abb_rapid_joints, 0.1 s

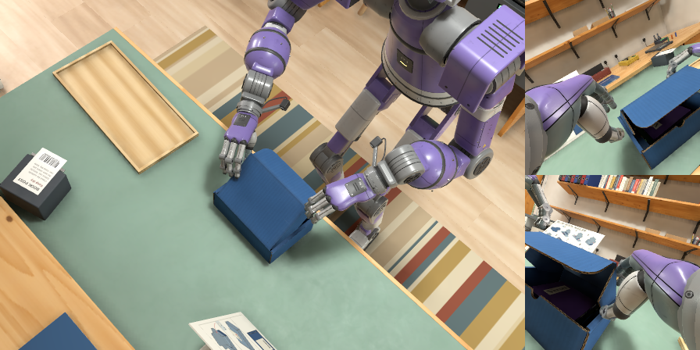R joints 23 38 -27 112 22 -12 24, 486 -96 837, 48 48 -74, 74 23 63, 52, tips 15 15 124, 21 83 126, 4 80 125, -13 80 122. L joints 16 12 -3 138 21 -65 4, 440 123 901, 35 -24 -91, -90 20 -40, 40, tips 15 -19 124, 21 -74 125, 4 -75 125, -13 -75 121. Torso joints 430. Base. Camera 1036 451 2167, -38 -33 -87, -74 67 7
T_ROB_R: MoveAbsJ [22.5,37.9,-26.6,112.1,21.8,-11.7,24.0], vmax, fine, tool0;
T_ROB_R: g_MoveTo 51.5;
T_ROB_R: Set_thumb [15.0,14.6,124.3];
T_ROB_R: Set_index [21.1,82.6,125.6];
T_ROB_R: Set_middle [3.9,79.7,125.4];
T_ROB_R: Set_ring [-12.8,80.1,121.9];
T_ROB_L: MoveAbsJ [15.8,12.4,-3.3,137.9,20.8,-65.3,3.6], vmax, fine, tool0;
T_ROB_L: g_MoveTo 40.2;
T_ROB_L: Set_thumb [15.2,-19.2,124.4];
T_ROB_L: Set_index [21.4,-73.8,125.1];
T_ROB_L: Set_middle [4.0,-74.9,124.7];
T_ROB_L: Set_ring [-12.7,-75.1,121.3];
Set_torso [430.1];
Set_base [0.0,0.0,0.0];

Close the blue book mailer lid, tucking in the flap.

T_ROB_R: MoveAbsJ [22.9,37.6,-27.5,110.4,21.7,-10.6,23.7], vmax, fine, tool0;
T_ROB_R: g_MoveTo 49.0;
T_ROB_R: Set_thumb [15.0,17.9,124.2];
T_ROB_R: Set_index [21.2,80.4,125.7];
T_ROB_R: Set_middle [4.0,79.1,125.4];
T_ROB_R: Set_ring [-12.8,77.1,121.9];
T_ROB_L: MoveAbsJ [22.9,10.9,-14.1,140.5,5.3,-80.8,12.6], vmax, fine, tool0;
T_ROB_L: g_MoveTo 39.7;
T_ROB_L: Set_thumb [15.4,-19.2,124.4];
T_ROB_L: Set_ring [-12.7,-74.9,121.3];
Set_base [0.1,0.0,0.0];
